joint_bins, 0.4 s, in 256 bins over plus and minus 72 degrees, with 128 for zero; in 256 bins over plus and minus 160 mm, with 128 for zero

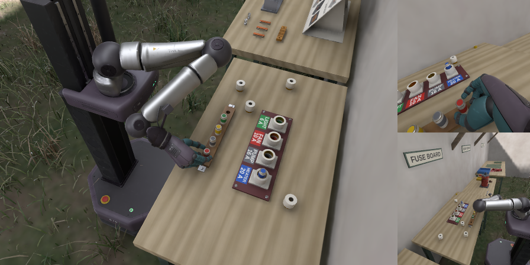R joints -24 87 -71 137 155 107 -53, 442 -109 46, 53 60 -60, 75 -66 0, 18, tips 15 23 124, 16 69 125, 7 43 74, -10 40 66, -21 39 60. Torso joints 654. Base. Camera 618 -614 848, -23 57 -79, 93 37 0

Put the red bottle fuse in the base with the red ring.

128 128 128 128 128 128 128 19 128 134 128 128 121 128 128 128 128 128 128 128 128 128 128 128 128 128 128
